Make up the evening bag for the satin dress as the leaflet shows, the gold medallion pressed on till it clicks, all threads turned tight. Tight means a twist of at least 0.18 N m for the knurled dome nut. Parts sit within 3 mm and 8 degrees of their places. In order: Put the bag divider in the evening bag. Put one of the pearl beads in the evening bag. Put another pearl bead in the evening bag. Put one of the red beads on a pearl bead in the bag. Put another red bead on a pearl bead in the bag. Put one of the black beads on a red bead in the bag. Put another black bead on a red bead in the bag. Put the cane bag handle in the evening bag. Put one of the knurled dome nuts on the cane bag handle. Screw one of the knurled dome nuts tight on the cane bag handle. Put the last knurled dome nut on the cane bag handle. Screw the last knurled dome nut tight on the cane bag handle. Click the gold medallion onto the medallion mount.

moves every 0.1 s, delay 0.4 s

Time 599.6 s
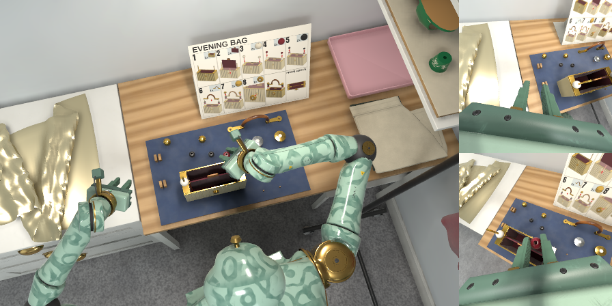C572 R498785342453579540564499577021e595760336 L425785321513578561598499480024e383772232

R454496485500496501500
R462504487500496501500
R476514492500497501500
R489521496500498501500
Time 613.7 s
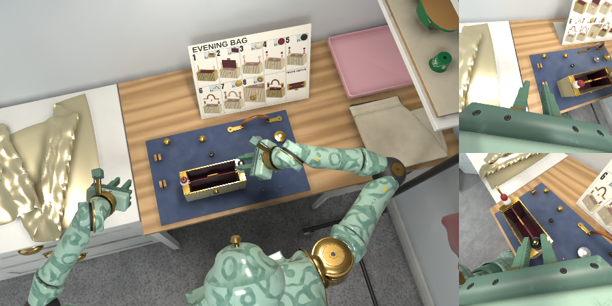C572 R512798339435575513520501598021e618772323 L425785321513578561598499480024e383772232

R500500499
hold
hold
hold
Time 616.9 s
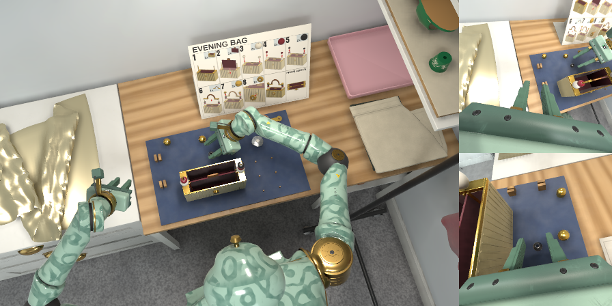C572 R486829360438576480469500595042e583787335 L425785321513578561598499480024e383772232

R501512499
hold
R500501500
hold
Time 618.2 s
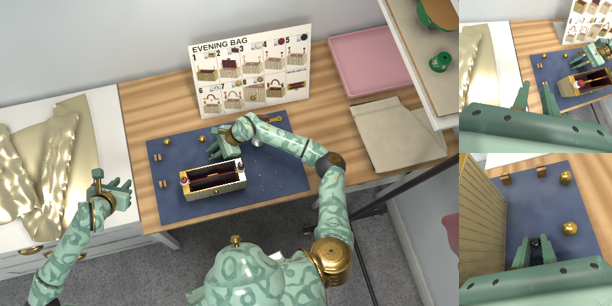C572 R486840359438576479469501595021e582792334 L425785321513578561598499480024e383772232

hold
hold
hold
R500491499
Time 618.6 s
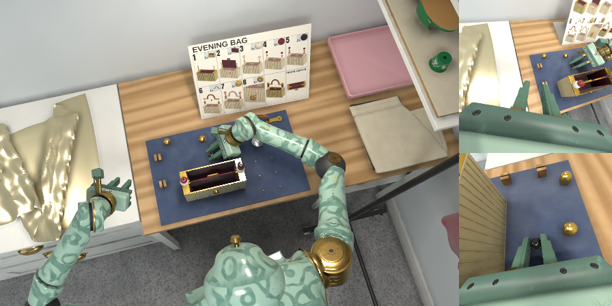C572 R486840359438576479469501595021e582792334 L425785321513578561598499480024e383772232

R500480499
R500467500
R499458498
R496452494500501500500
R492451489500503500500
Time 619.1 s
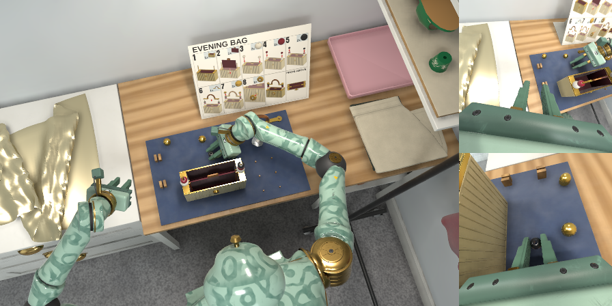C572 R486837359438576480469501595021e582792334 L425785322513578561598499480024e383772232

R487453483500504500500
R483457477500505500500
R479461472500506500500
R476463469500506501500
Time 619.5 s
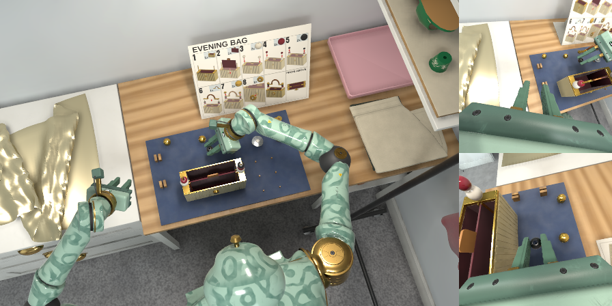C572 R484817357437576481472500596021e584782336 L425785322513578561598499480024e383772232

R476466468500507501500
R476466467500507500500
R476467468500507500500
R477469468500507500500
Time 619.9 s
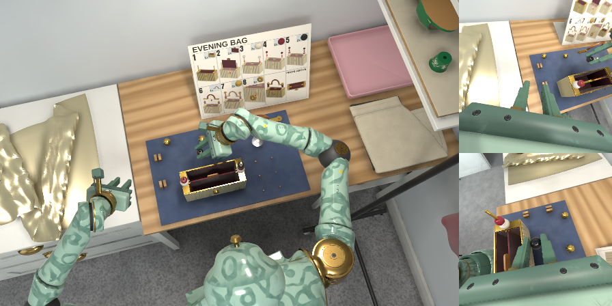C572 R477803348436576486479500598021e582777338 L425785321513578561598499480024e383772232

R480480472500506500500
R485493478500504500500
R491506488500502501500
R497511495
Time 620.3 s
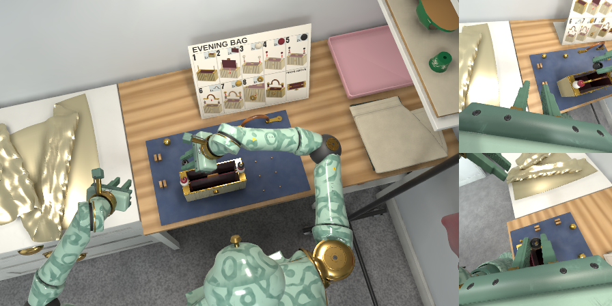C572 R467789335435576493489500599021e573770340 L425785321513578561598499480024e383772232

R500509499
hold
hold
hold
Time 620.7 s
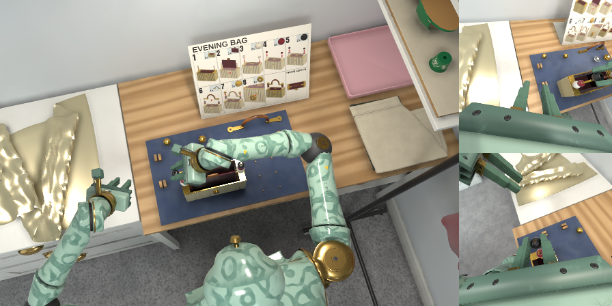C572 R461787327435576496494500600021e566767340 L425785321513578561598499480024e383772232

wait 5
R502500500
R504501500500501499500
R506501500
R506501499
R505501499
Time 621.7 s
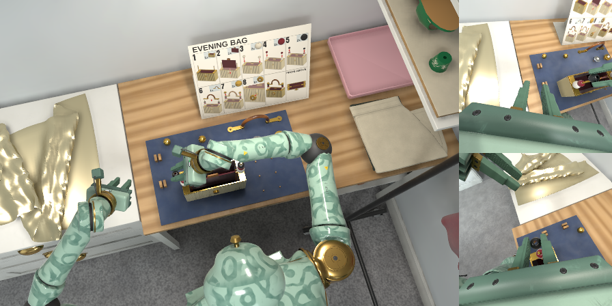C572 R461789327434575496494500600021e566768340 L425785321513578561598499480024e383772232

R505501499
R505501500
R505502500
R504503499
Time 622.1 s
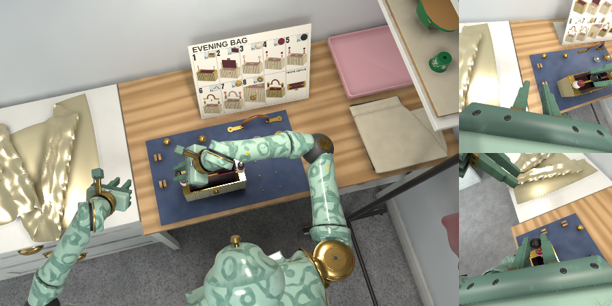C572 R463790327435576496495500600021e568768340 L425785321513578561598499480024e383772232

R502504499
R501505499
R501505500
R500505500
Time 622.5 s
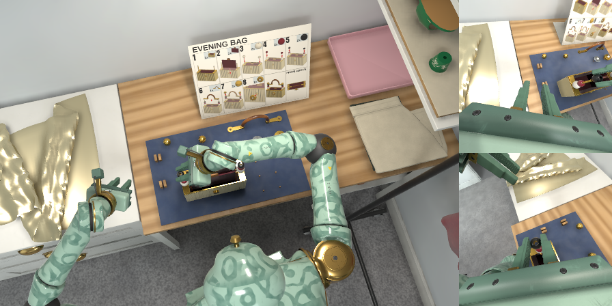C572 R465790327435576496495500600021e570769340 L425785321513578561598499480024e383772232

R500505499
R500505499
R501504499
R501503500
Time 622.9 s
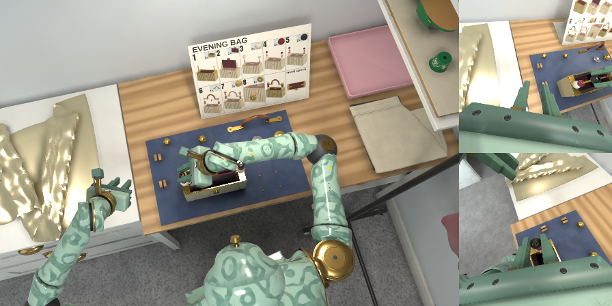C572 R466792327435576496495500600021e571770340 L425785321513578561598499480024e383772232

hold
hold
R500500499
hold
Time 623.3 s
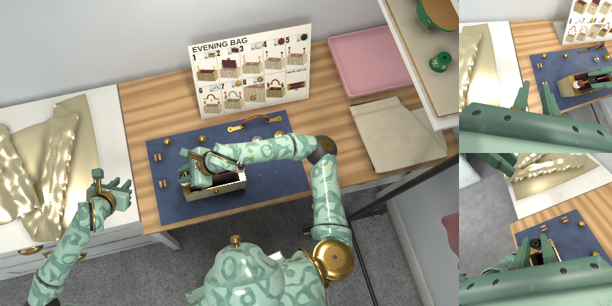C572 R466794327435576496495500600021e571771340 L425785321513578561598499480024e383772232

R500503499
R500509500
R501513500
R501512499
R501509499
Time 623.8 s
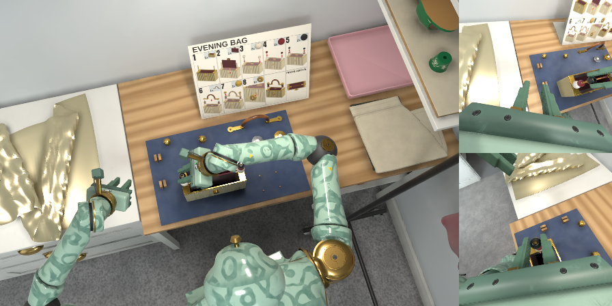C572 R466795327435576496495500600021e571772340 L425785321513578561598499480024e383772232

hold
R500500500500499500518
hold
R500499499500500500500
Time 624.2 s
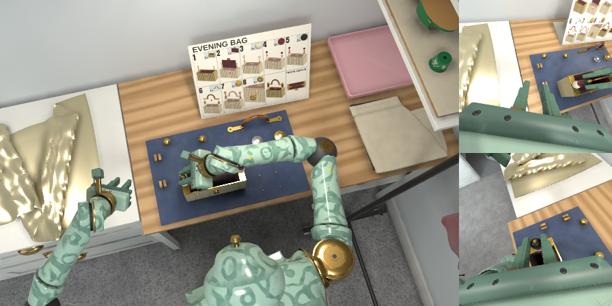C572 R466800327435576496495500600021e571774339 L425785321513578561598499480024e383772232

hold
hold
hold
R501491500
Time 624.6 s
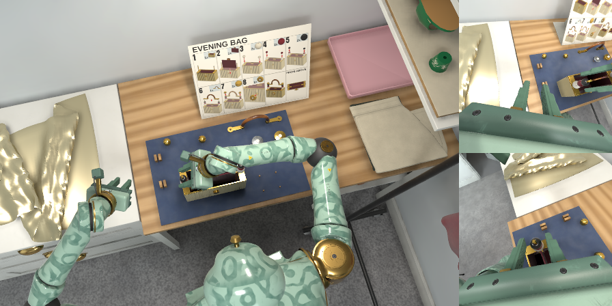C572 R466801327435576496494500600039e572775339 L425785321513578561598499480024e383772232

R501480500
R503467502500499500500
R507462506
R518475519500498500500
R528493530500497500497
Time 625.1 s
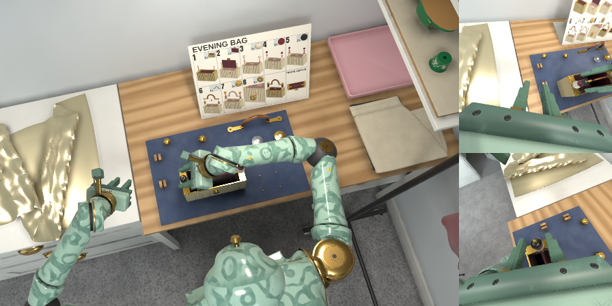C572 R466800327435576496494500600039e571775339 L425785322513578561598499480024e383772232

R535508536500497500500
R536514537500497500500
R535516536500497500500
R535517537500497500500
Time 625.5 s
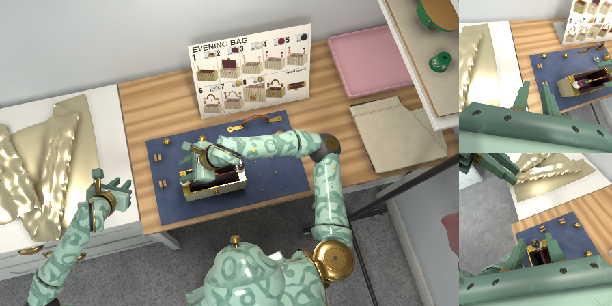C572 R469787331435576495493500600039e574767340 L425785321513578561598499480024e383772232

R535517537
R535517536500498500500
R536517537500497500500
R536517536500497500500
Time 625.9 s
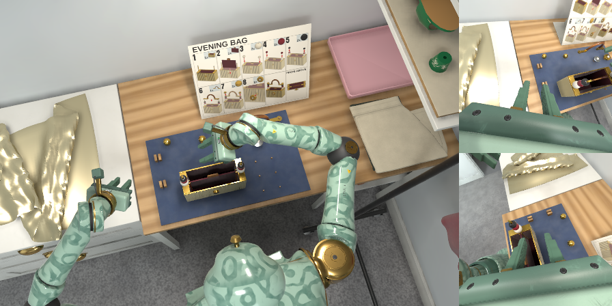C572 R484792346435576492488500599036e588771338 L425785321513578561598499480024e383772232

R535516536500497500500
R535516537500497499500
R534517536500497499500
R534517536501498500500
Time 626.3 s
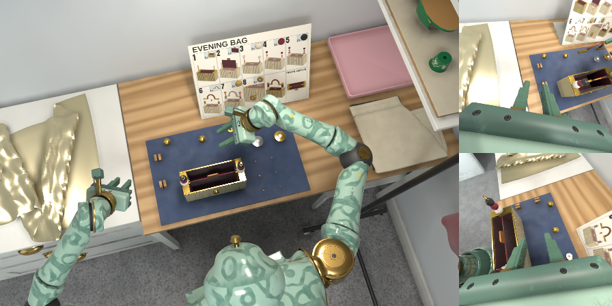C572 R499799362435575489484500599036e597773334 L425785321513578561598499480024e383772232

R533516534501498500500
R530516530501498500500
R519516519
R509516509500499499500
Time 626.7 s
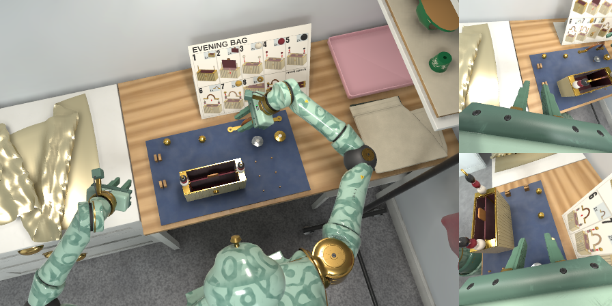C572 R513806377436575486480501598036e599774333 L425785321513578561598499480024e383772232

R502510502
hold
R500500500
hold
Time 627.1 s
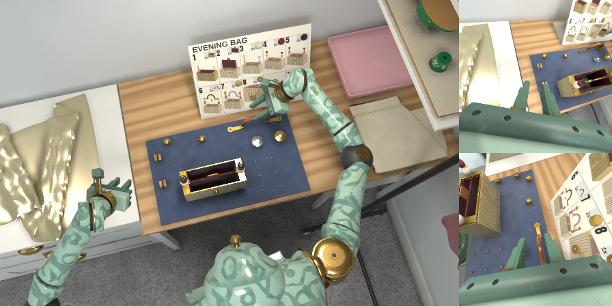C572 R525813389435575485477500597036e597775334 L425785322513578561598499480024e383772232

hold
hold
hold
hold
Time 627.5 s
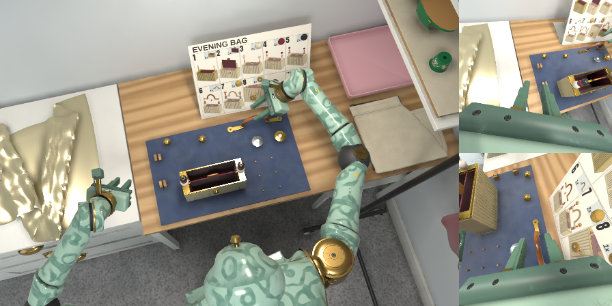C572 R526816390436575484477500597036e595775335 L425785321513578561598499480024e383772232

R500506499
R500514498501500501500
R501519498
R501519499
R500515500
R500511499
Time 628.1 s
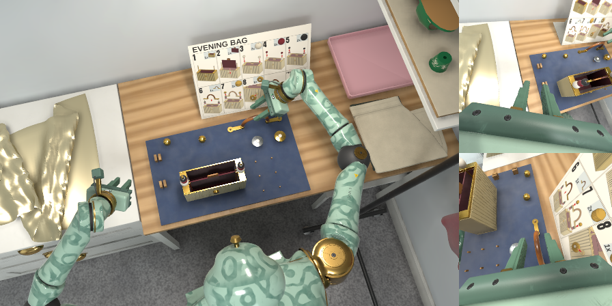C572 R526818390436576485477500597036e595776335 L425785321513578561598499480024e383772232

R500505499
hold
hold
R500499500500500500464
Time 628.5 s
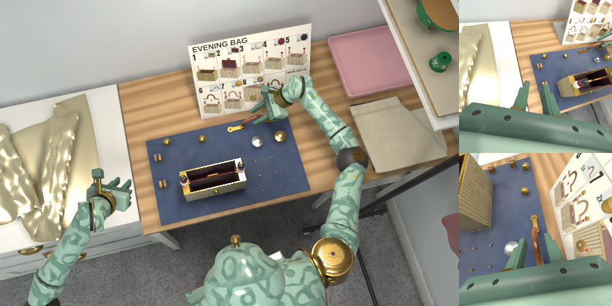C572 R526825390436575485477499597036e595779334 L425785321513578561598499480024e383772232

hold
hold
hold
hold
hold
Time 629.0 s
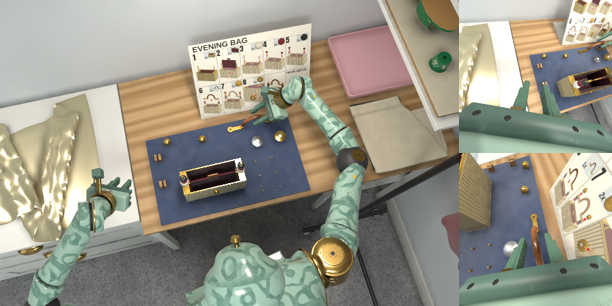C572 R526826389436575485477499597031e595780334 L425785321513578561598499480024e383772232

R500490499
R499479498
R496465494
R491458487
R483459476
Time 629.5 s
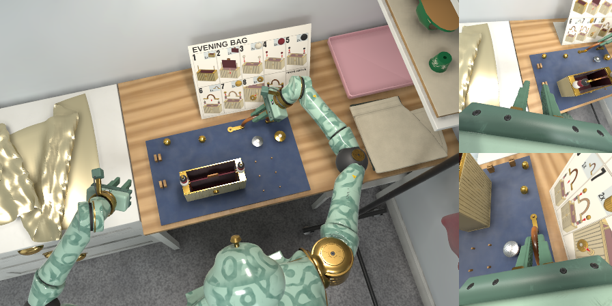C572 R526826389436575485477500597012e595780334 L425785321513578561598499480024e383772232

R476465466
R473468461
R472469460
R471468460
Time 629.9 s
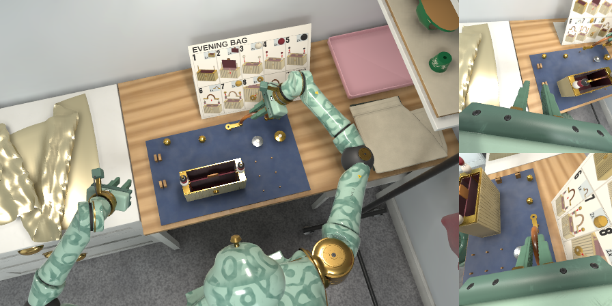C572 R523811386436575486477499597012e598775334 L425785322513578561598499480024e383772232

R471469461
R471468461
R472469461
R472469461
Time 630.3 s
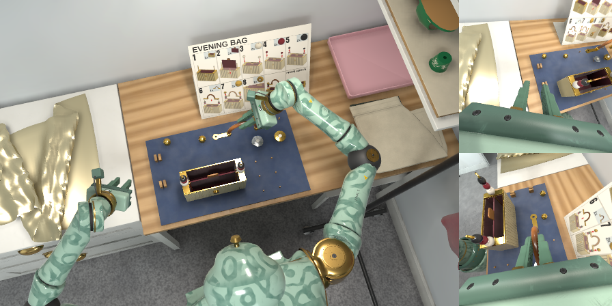C572 R512798370436575486477499597012e602772333 L425785321513578561598499480024e383772232

R472469461
R473470463500500500500
R476474466
R483487476
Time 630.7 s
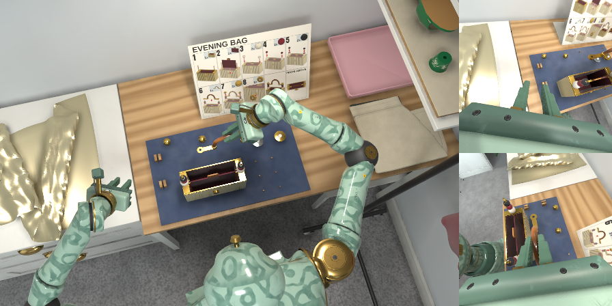C572 R500785354436575485477499597012e598768334 L425785321513578561598499480024e383772232

R491501486
R497505494
R499502498
L500499499
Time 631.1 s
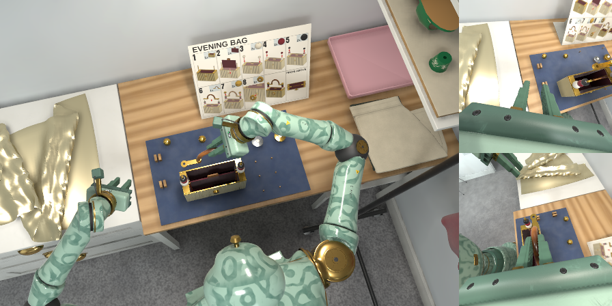C572 R489774339436576486477499597012e590762337 L425785321513578561598499480024e383772232

hold
hold
hold
hold
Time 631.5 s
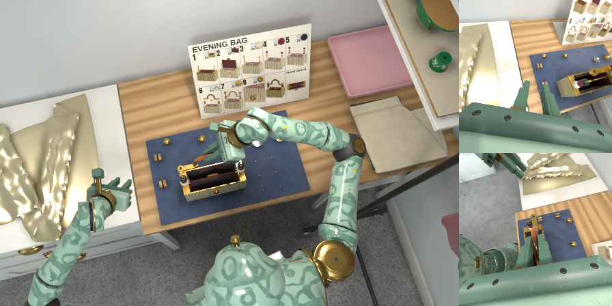C572 R487775337436575485477499597012e588763338 L425785321513578561598499480024e383772232

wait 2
R501500499
R501501496
R501501494
R502501494
R502501494
R501501494
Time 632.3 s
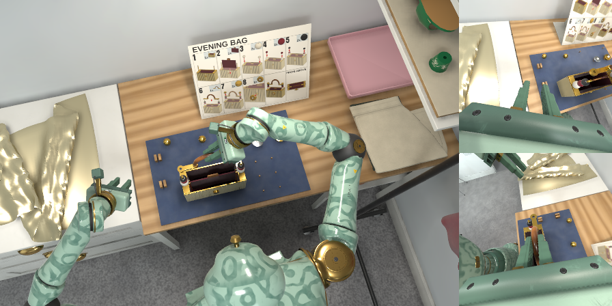C572 R487776337436575485477499597012e588763338 L425785321513578561598499480024e383772232

R501501494
R501501494
R501501495500500501500
R501502496
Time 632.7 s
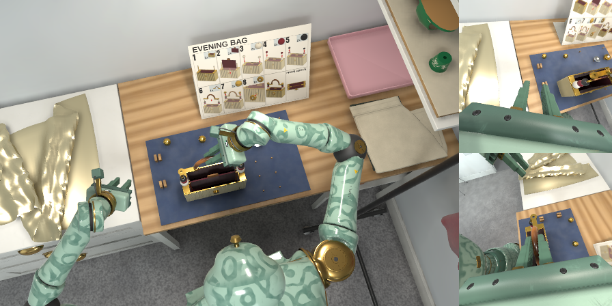C572 R488776335436575485477499597012e589763337 L425785321513578561598499480024e383772232

R501504497
R501505499
R500505500
R500505500
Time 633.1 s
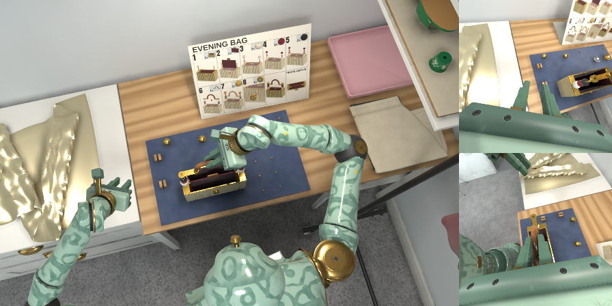C572 R488777333435575485477499597012e590764337 L425785321513578561598499480024e383772232

R500505499
R501505499
R501505499
R500505500
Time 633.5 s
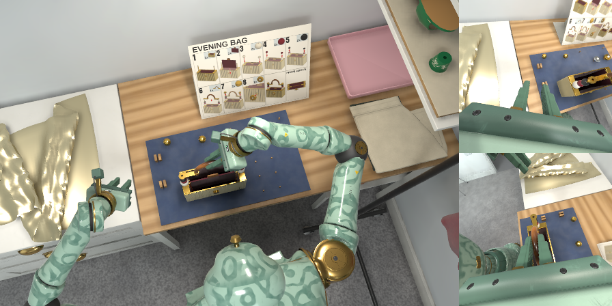C572 R488779332435575485477499597012e591765337 L425785321513578561598499480024e383772232

R500505500
R500505499
R501505499
R501499500
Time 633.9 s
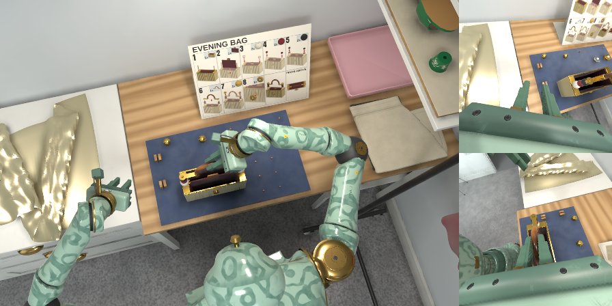C572 R488782332435575485477499597012e591767337 L425785321513578561598499480024e383772232

hold
hold
hold
hold
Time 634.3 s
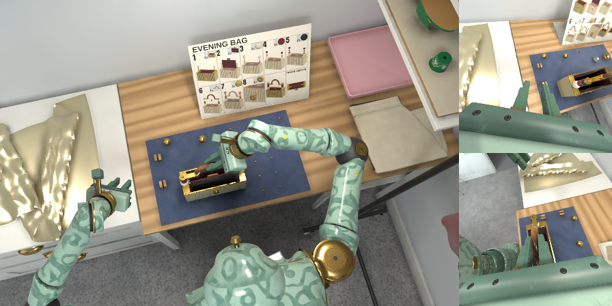C572 R488782332435575486477498597012e591767337 L425785321513578561598499480024e383772232

hold
R500500499500500500528
hold
hold
hold
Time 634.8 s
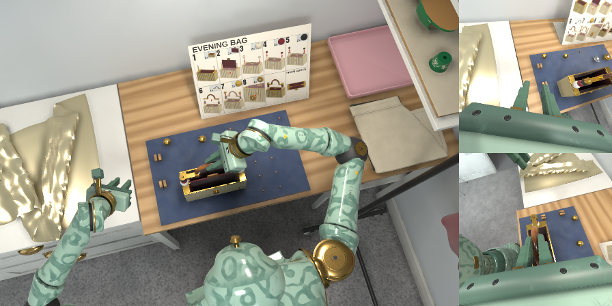C572 R488782332435575485477499597012e591767337 L425785321513578561598499480024e383772232

hold
hold
R501490500 L503505506500500500521
R503481500 L507511514
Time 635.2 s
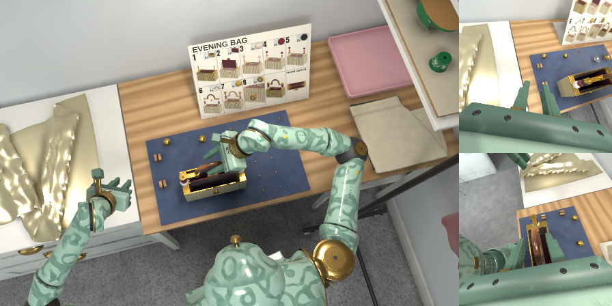C572 R488782332435575485477499597040e591767337 L425785321513578561598499480024e383772232

R515480504499500504500 L511518524
R530483507498500508540 L514524532500501500500
R543490510497500511540 L517528537
R548495511497499512540 L518530539
R548504511496499513530 L517530539500501500500
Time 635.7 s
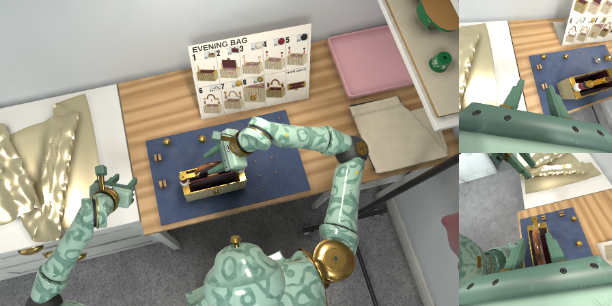C572 R489778332435574485477499597040e591765337 L427788325513578561598499480045e384774235

R546512511496499514500 L517531540
R538525509496500513500 L517530540
R528537507497500512500 L518531540
R515547503498500509500 L517531540500501501500
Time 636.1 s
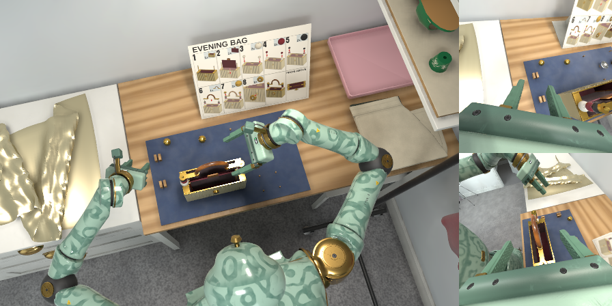C572 R507774337424563482477499597108e608769329 L433800341514578560598499479045e389779247

R506551501498500507500 L517531540
R501552499498500506500 L516529537
R500552499498500506500 L514527532501500500500
R500549499498500506500 L509523521
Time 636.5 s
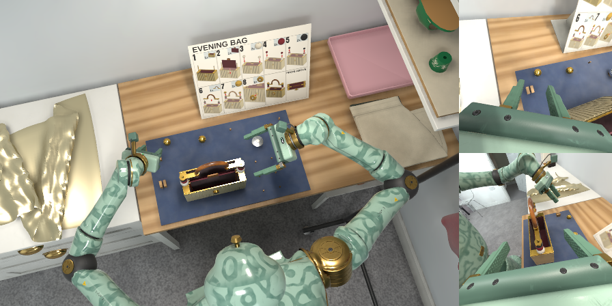C572 R521789340414546479477499597110e628775312 L441815360515579559597499478045e403787264

R500545499499500506500e496518498 L504519510
R499534498499500504500 L501510502
R500523498499500502500 L500503500
R500512499
